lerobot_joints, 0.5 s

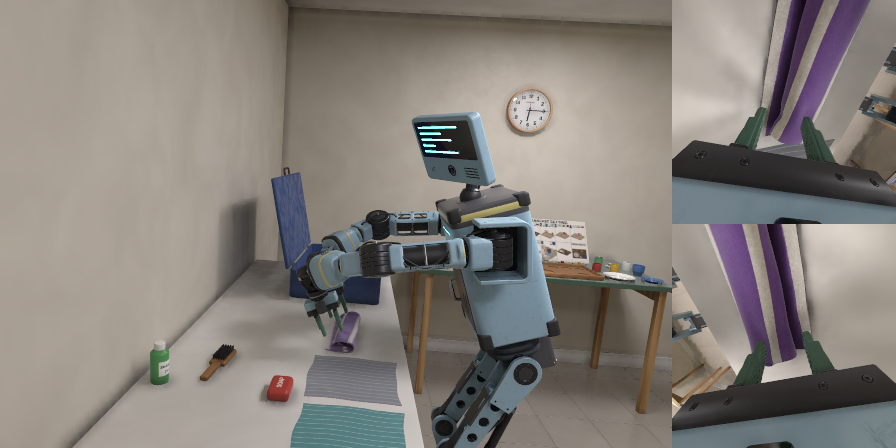R joints 106 10 -116 59 -62 83 -48, 502 -97 54, -41 -1 -91, 91 1 -41, 50. L joints 102 9 -109 56 114 -86 -45, 504 83 53, -41 -1 -91, -91 -2 41, 50. Torso joints 463. Base. Camera 386 1621 662, 8 -98 -16, -99 -9 6
{"right_j1.pos": 105.8, "right_j2.pos": 10.0, "right_j3.pos": -116.1, "right_j4.pos": 59.2, "right_j5.pos": -61.6, "right_j6.pos": 82.9, "right_j7.pos": -47.8, "right_grip.pos": 45, "left_j1.pos": 102.2, "left_j2.pos": 9.0, "left_j3.pos": -109.4, "left_j4.pos": 56.0, "left_j5.pos": 113.8, "left_j6.pos": -86.0, "left_j7.pos": -45.3, "left_grip.pos": 45, "t1.pos": 462.5, "forward.pos": 0.0, "left.pos": 0.0, "turn_left.pos": 0.0}

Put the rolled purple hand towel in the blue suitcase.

{"right_j1.pos": 114.0, "right_j2.pos": 15.4, "right_j3.pos": -120.0, "right_j4.pos": 78.0, "right_j5.pos": -70.3, "right_j6.pos": 68.7, "right_j7.pos": -35.4, "right_grip.pos": 45, "left_j1.pos": 108.7, "left_j2.pos": 15.6, "left_j3.pos": -111.7, "left_j4.pos": 75.4, "left_j5.pos": 104.1, "left_j6.pos": -73.8, "left_j7.pos": -32.6, "left_grip.pos": 45, "t1.pos": 462.9, "forward.pos": -0.1, "left.pos": 0.0, "turn_left.pos": 0.0}
